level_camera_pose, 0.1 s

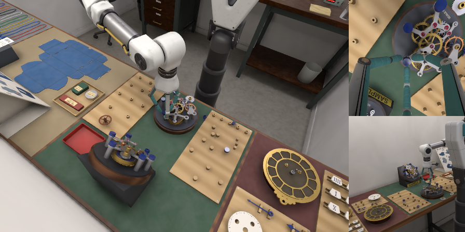R 9 610 485, 0 100 0, 93 0 -37, 25, tips 0 -19 199, 17 9 199, -17 10 200. Camera 1547, 6 79 61, 100 -8 0
R502652371500600500593500463025t500500500i500500500m500500500

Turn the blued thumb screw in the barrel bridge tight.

R502652371500600500600500503025i499500500
